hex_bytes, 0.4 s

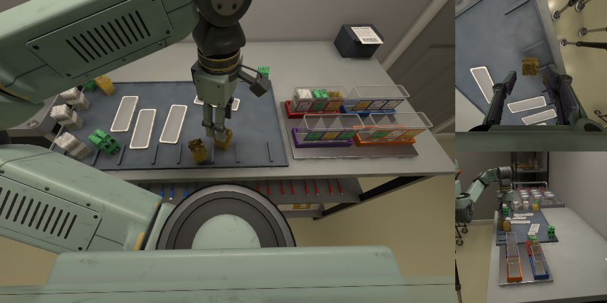R -13 320 263, 0 100 0, -39 0 -92, 55. Base. Head -1 60. Camera 433, 0 87 50, 100 0 0

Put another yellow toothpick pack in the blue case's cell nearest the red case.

80080287E8078057FC8A4800800800800800
